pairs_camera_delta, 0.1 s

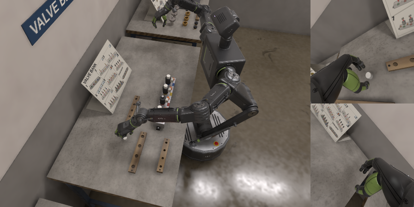R 34 -597 1705, 0 61 80, -99 10 -8, 44, tips 15 17 124, 24 77 125, 6 77 125, -10 41 66, -22 39 60. L -175 177 1309, -2 61 79, 100 -7 7, 42, tips 15 -18 124, 24 -75 126, 6 -75 126, -10 -40 66, -22 -39 59. Base. Camera 1212, -1 -61 -80

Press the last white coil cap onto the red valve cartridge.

R: position x=+1 y=+0 z=+0 rotation rx=+0.0 ry=-0.1 rz=+0.1 grip=+1 thumb thumb_x=+0 thumb_y=+0 thumb_z=+0 index index_x=+0 index_y=+0 index_z=+0 middle middle_x=+0 middle_y=+0 middle_z=+0 ring ring_x=+0 ring_y=+0 ring_z=-1 little little_x=+0 little_y=+0 little_z=+0 | L: position x=-5 y=+10 z=+5 rotation rx=-0.5 ry=-1.3 rz=-0.9 grip=+1 thumb thumb_x=+0 thumb_y=+0 thumb_z=+0 index index_x=+0 index_y=+0 index_z=+0 middle middle_x=+0 middle_y=+1 middle_z=+0 ring ring_x=+0 ring_y=+0 ring_z=+0 little little_x=+0 little_y=+0 little_z=+0 | base forward=+0 left=+0 turn_left=+0.0
